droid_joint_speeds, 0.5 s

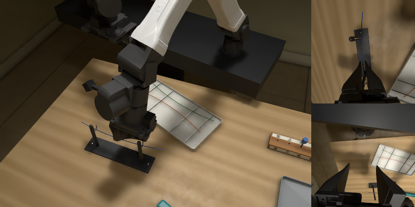R joints 52 28 79 71 92 51, 269 14 170, 4 0 -100, -1 100 0, 75. L joints 9 36 92 40 89 108, 517 182 74, 20 -5 -98, -97 -16 -19, 11. Camera 807 529 683, -54 -40 -74, -56 83 -4

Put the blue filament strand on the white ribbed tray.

[0.00, 0.00, 0.00, 0.00, 0.00, 0.00, 0.00, 0.00, 0.00, -0.02, 0.04, 0.00, 0.00, 1.00]
